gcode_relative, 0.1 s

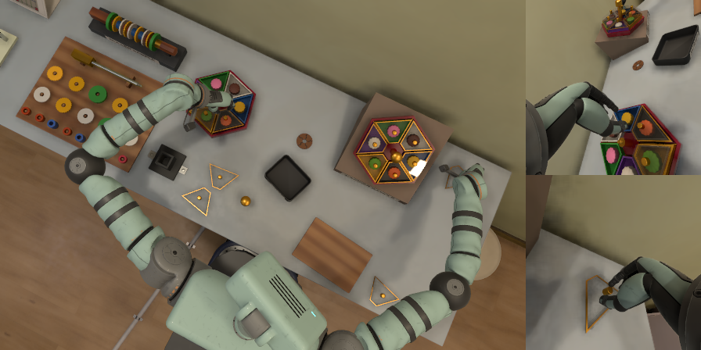R 731 -415 34, 0 0 -100, 87 -50 0, 11, tips 13 23 104, 13 56 105, 6 37 63. L 543 324 151, 0 0 -100, -69 72 0, 12, tips 13 -22 105, 13 -57 106, 6 -36 62. Base. Camera 256 75 1279, 15 5 -99, 46 -89 2

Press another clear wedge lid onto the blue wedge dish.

T1 G91 G1 X0.0 Y0.0 Z0.0 A0.0 B0.0 C0.0 S4.1
T2 G91 G1 X0.0 Y0.0 Z0.0 A0.0 B0.0 C0.0 S11.7
